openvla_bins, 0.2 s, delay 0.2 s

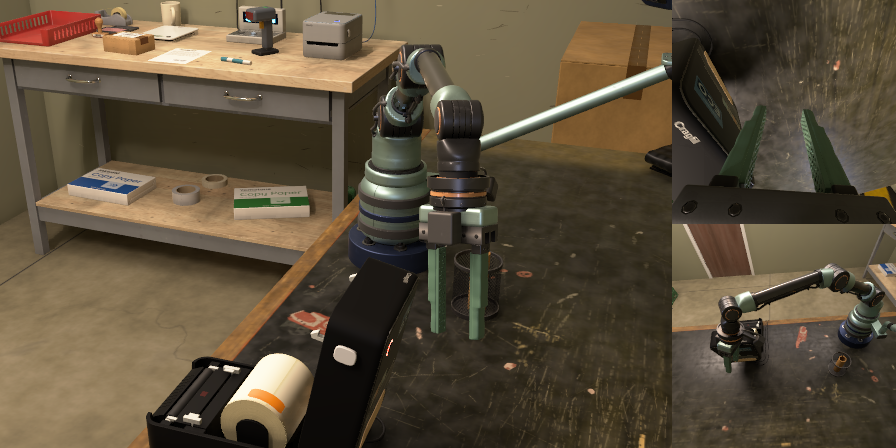R 139 116 936, 1 99 13, 79 7 -61, 39. Camera 725, 0 -91 -42

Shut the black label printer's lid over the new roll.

122 125 128 128 131 129 0
